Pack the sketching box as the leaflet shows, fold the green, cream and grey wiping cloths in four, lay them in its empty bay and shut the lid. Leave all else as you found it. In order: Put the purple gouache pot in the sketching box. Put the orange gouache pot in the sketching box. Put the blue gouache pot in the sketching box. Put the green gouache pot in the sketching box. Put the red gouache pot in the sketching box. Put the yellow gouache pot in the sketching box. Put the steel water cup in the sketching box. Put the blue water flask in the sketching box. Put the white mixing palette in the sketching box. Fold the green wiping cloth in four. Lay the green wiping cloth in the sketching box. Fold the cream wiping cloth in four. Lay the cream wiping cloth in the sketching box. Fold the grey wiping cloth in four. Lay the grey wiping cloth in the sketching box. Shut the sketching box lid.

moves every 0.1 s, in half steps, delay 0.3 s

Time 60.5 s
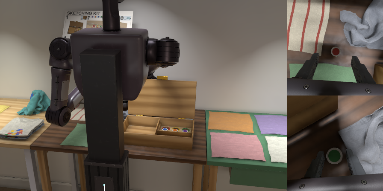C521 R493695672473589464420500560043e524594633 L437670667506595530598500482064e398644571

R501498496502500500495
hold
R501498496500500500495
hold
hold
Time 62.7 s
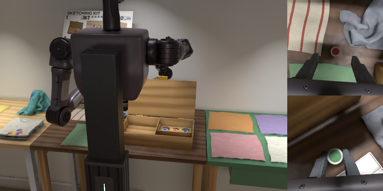C521 R517682671473589464420500560030e547583631 L438670667506595530598500482064e398644571

R588492480503500496500
R588494480505500497500
R588494478505500497500
R587494475503502496500
R585492475503504495500
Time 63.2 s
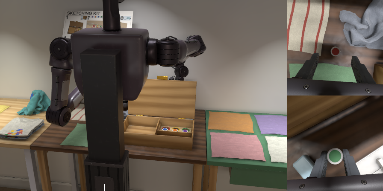C521 R542679667477591466418500557030e561578624 L438670666506595530598500482064e398644571

R579490476505512495500
R570490476505522495500e538486465
R565490475505530495500
R556488475505534495500
R552486474506536493500
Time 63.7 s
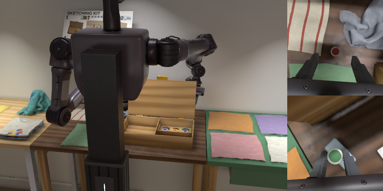C521 R566677661478593471420500561030e572575616 L438670666506595530598500482064e398644571

R545486473506536493500
R534488474505536495500
R526492475503536495500
R517494477503536496500
R509494475500536498500
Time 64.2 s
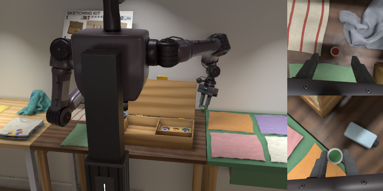C521 R581675655476596482441501581030e584572601 L438670666506595530598500482064e398645571

R505494475500536498500
R502494472500536500500
R502496470500536500500
R502496472500536500500
R500496469500536500500
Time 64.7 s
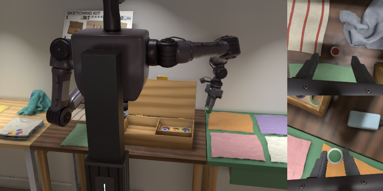C521 R587673648475597494475500597030e591573586 L438670666506595530598500482064e398645571

R498496469500536498500
R498496471500536498500
R498496471500536500500
R496498471500536500500
R496498472500536500500
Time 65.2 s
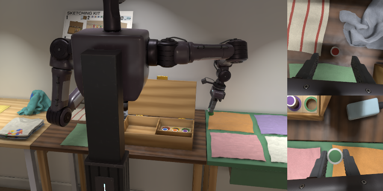C521 R588673640475597503510500599030e595573572 L438670666506595530598500482064e398645571

R493496474500536500500
R491498474502536502500
R485498472504536503500
R479498473504536503500
R475498474504536503500
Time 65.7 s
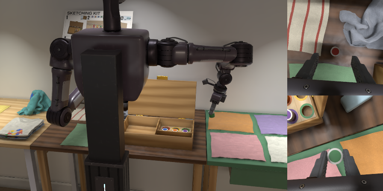C521 R588673633478597511544500590030e595573558 L438670666506595530598500482064e398645571

R472500476504536503500
R470500479504536503500
R469500483504536503500
R468500487503534505500e490504469 Le500498502
R467500491503534505500
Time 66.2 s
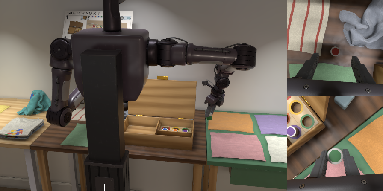C521 R582673626481596521572499569030e593573544 L438670666506595530598500482064e399645571

R466500497505536503500
R461502500506536501500
R454500505508536502500
R448502505508536502500
R445504507508536502500
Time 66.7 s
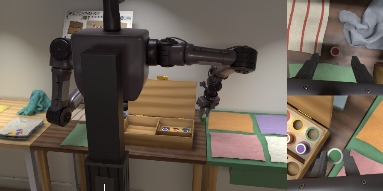C521 R574674623486594530591500540030e591573536 L438670666506595530598500482064e398645571

R445506509508534500500
R454510507506534499500
R462516506506534501500
R474534509508528502500
R481550510508518500500
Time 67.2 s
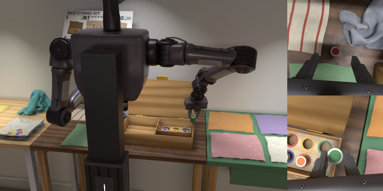C521 R560675625498592540600499507030e592573539 L438670666506595530598500483064e398645571

R490548508504512499500
R494536507502508500500e500516539
R497518504
hold
R498496498
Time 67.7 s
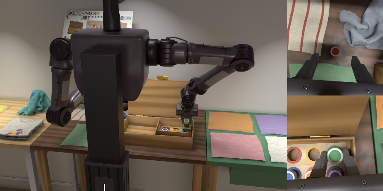C521 R554685628507589544599500484030e595576555 L438670666505595530598500483064e398645571

hold
hold
R496502499
R496504499
R496504499
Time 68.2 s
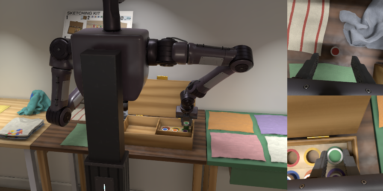C521 R554688628508589544598500482030e595577556 L438670666506595530598500482064e398645571

R498504500
hold
hold
hold
hold
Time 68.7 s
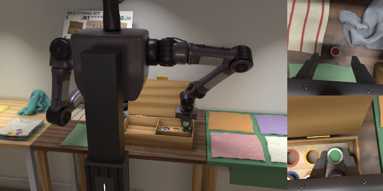C521 R554689629508589544598500482030e595578558 L438670666506595530598500482064e398645571

R496498499
R496498501
R496498501
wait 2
R498500498
R498504498
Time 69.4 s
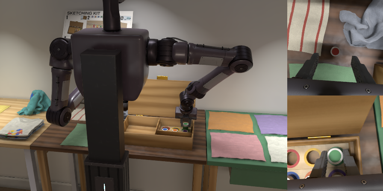C521 R553689629508589544598500482030e595578558 L438670666506595530598500482064e398645571

R498508498
R498510498
R498512498
R498512498
R498508498
R498504498
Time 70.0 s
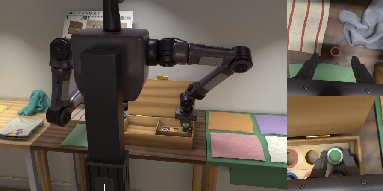C521 R554691629508589544598500482030e595579559 L438670666506595530598500482064e398645571

hold
hold
R498500500500500498510
R498498500500500498507
hold
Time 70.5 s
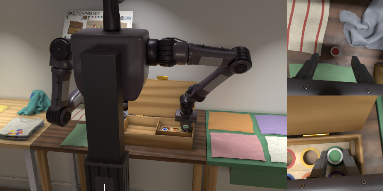C521 R554693629508589544598500482030e595580561 L438670666506595530598500482064e398645571

hold
hold
hold
hold
hold
hold
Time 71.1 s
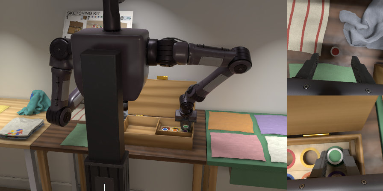C521 R554693629508589544598500482030e595580561 L438670666506595530598500482064e398645571

R496490497
R496476497
R498452498
R498436498
R498454498
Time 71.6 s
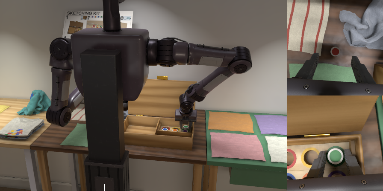C521 R553692629508589544598500482037e595579561 L438670666506595530598500482064e398645571

hold
hold
hold
hold
hold
